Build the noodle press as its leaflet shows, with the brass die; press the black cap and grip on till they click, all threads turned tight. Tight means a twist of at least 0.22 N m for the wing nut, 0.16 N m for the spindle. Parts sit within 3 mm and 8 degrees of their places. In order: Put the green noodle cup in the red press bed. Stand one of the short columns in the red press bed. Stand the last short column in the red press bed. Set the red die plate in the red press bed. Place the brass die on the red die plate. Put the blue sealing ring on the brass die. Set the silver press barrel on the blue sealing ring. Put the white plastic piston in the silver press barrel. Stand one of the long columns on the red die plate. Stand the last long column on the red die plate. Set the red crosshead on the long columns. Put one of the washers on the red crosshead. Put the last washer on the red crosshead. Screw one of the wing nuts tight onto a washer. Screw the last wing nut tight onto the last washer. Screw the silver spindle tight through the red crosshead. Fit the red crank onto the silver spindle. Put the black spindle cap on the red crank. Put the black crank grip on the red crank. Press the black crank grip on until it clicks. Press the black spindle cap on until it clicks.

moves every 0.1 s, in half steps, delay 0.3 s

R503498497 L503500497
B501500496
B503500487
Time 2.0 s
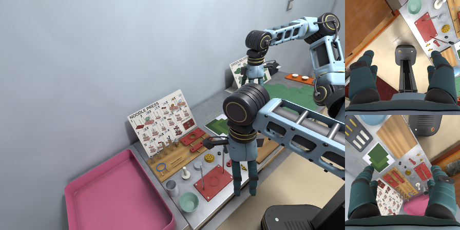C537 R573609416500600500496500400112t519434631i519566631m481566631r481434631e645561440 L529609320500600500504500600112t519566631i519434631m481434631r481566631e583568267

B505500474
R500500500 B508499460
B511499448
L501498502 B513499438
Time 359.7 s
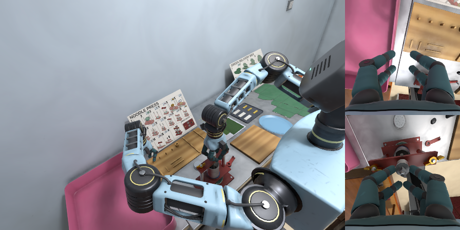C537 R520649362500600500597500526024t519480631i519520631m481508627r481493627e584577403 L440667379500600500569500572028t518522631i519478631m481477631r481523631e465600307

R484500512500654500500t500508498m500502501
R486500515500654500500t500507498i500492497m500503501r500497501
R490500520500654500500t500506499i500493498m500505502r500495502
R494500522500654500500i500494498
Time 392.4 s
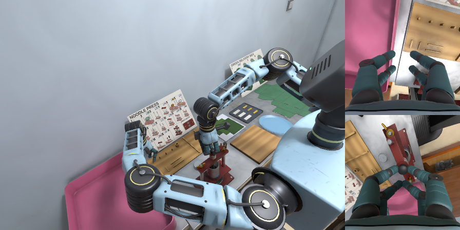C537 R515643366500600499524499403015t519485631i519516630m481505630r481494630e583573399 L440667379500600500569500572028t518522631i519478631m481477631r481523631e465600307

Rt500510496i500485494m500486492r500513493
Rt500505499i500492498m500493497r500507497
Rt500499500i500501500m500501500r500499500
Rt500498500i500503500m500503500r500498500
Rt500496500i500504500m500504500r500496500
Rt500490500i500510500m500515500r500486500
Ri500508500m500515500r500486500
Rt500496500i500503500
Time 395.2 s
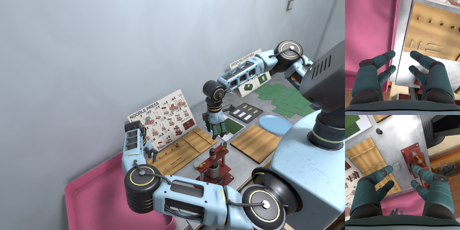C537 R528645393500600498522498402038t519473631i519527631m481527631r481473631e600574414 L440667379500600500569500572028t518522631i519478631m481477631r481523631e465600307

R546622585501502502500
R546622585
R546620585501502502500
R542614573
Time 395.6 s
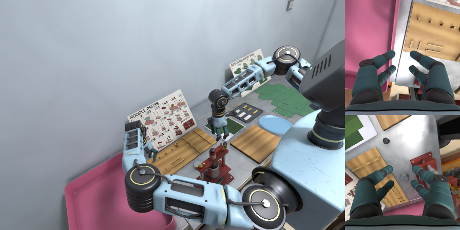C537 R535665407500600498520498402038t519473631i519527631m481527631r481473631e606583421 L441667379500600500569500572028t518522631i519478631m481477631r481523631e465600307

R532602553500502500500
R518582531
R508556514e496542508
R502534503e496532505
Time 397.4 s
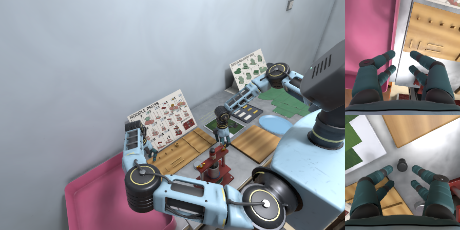C537 R543699422501600498519498402038t519473631i519527631m481527631r481473631e607602427 L440667379500600500569500572028t518522631i519478631m481477631r481523631e465600307

hold
R502502499
Rt500505500i500496500m500496500r500504500
hold
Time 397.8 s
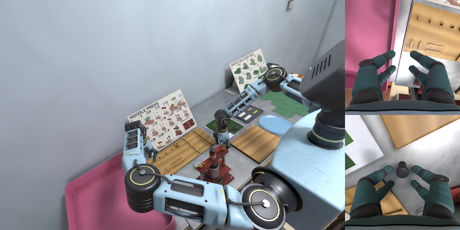C537 R543704422501600498519498402038t519473631i519527631m481527631r481473631e606606427 L441667379500600500569500572028t518522631i519478631m481477631r481523631e465600307

Rt500505500i500496500m500496500
Rt500505500i500496500m500496500r500504500
Rt500505500i500496500m500496500r500504500
Rt500505500i500496500m500496500
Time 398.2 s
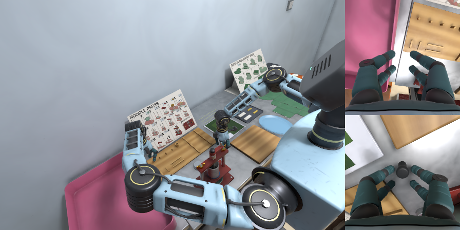C537 R543704422501600498519498402029t519478631i519523631m481523631r481477631e606606427 L440667379500600500569500572028t518522631i519478631m481477631r481523631e465600307

Rt500505500i500496500m500496500r500504500
Rt500505500i500496500m500496500r500504500
Rt500505500i500496500m500496500
Rt500499500i500501500m500496500r500504500
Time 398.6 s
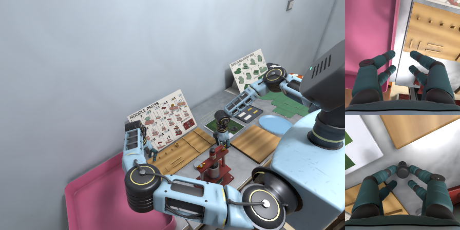C537 R543704422501600498519498402019t519484631i519519631m481519631r481480631e606606427 L441667379500600500569500572028t518522631i519478631m481477631r481523631e465600307

Rm500496501r500504501
Rm500496501
Rm500496500r500504500
Rm500494500r500505500
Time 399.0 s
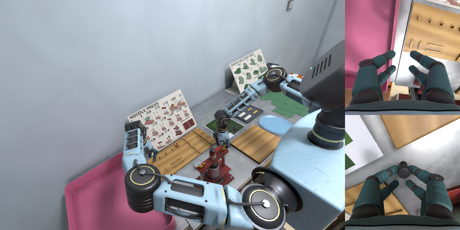C537 R543704422501600498519498402019t519484631i519520631m481514631r481485631e606606427 L441667379500600500569500572028t518522631i519478631m481477631r481523631e465600307

Rm500494500r500505500
Rm500495500r500505500
Rm500495500r500505500
Rt500502499i500499500m500498499r500502499
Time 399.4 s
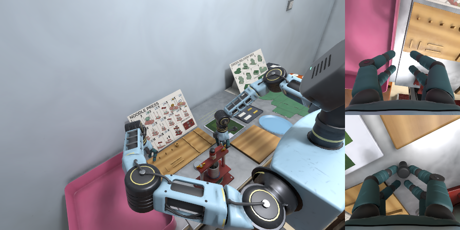C537 R543704422501600498519498402020t519484631i519520631m481509631r481490631e606606427 L441667379500600500569500572028t518522631i519478631m481477631r481523631e465600307

Rt500507498i500491498m500491496r500508496
Rt500505500i500496500m500498499r500504499
Rt500501500m500496499r500504499
Rt500505498i500490497m500489495r500511496
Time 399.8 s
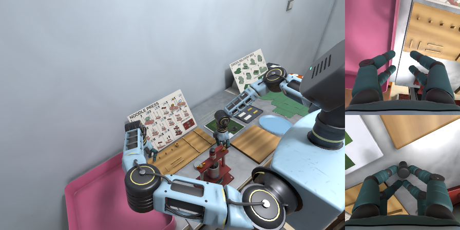C537 R543704422501600498519498402017t519485631i519519631m481506631r481493631e606606427 L441667379500600500569500572028t518522631i519478631m481477631r481523631e465600307

Rt500510495i500482493m500482490r500518491
Rt500511495i500481492m500480489r500519490
Rt500512495i500480492m500480489r500520489
Rm500480489
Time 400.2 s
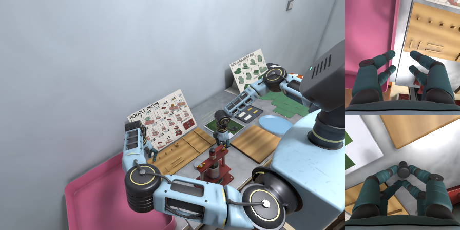C537 R543704422501600498519498402015t519487631i519518631m481505631r481494631e606606427 L441667379500600500569500572028t518522631i519478631m481477631r481523631e465600307

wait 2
R503486500
R503468498
R499436488498504501500
R494406475498508501500
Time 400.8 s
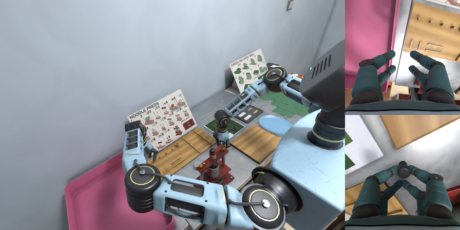C537 R543704422501600498519498402014t519487630i519517631m481505631r481494631e606606427 L441667379500600500569500572028t518522631i519478631m481477631r481523631e465600307

R485382454497516502500
R478368434494524502500
R474362419492528503500
R472358413492530503500
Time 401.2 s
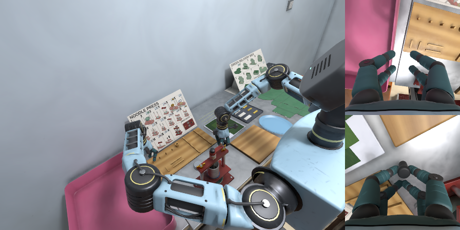C537 R542693419500600498516498401014t519487630i519517631m481505631r481494631e609599427 L441667379500600500569500572028t518522631i519478631m481477631r481523631e465600307

R472358413492530503500
R472358413492530503500e487434470
R472358413492528503500e486434465
R472360413492528503500e484436462
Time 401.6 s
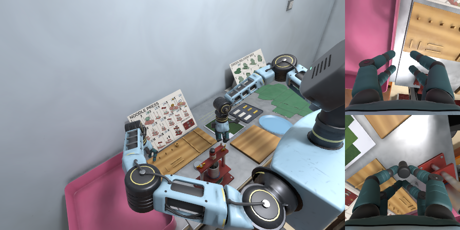C537 R537670407497600495501495400014t519487630i519517631m481505631r481494631e609587424 L440667379500600500569500572028t518522631i519478631m481477631r481523631e465600307

R474374419492526503500
R478394427492524503500
R482422443492520503500
R488444457495514504500
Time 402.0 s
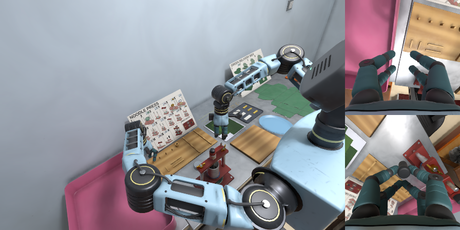C537 R532647393494600492484491402014t519487630i519517631m481505631r481494631e607576418 L440667379500600500569500572028t518522631i519478631m481477631r481523631e465600307

R490456463497512502500
R490462463497512502500
R492478466497512502500
R494498472497510502500
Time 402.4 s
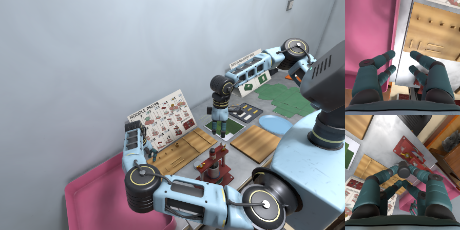C537 R529634383491599490474488404014t519487630i519517631m481505631r481494631e605571414 L440667379500600500569500572028t518522631i519478631m481477631r481523631e465600307

R497518482
R500530493
R503526498
hold
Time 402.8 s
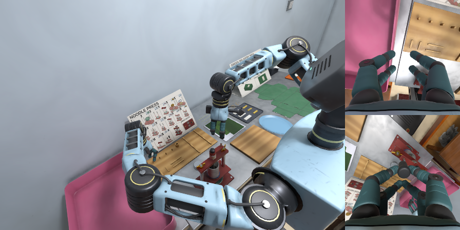C537 R527631378490599489468486406014t519487630i519517631m481505631r481494631e603570412 L440667379500600500569500572028t518522631i519478631m481477631r481523631e465600307

R504506499
hold
hold
hold
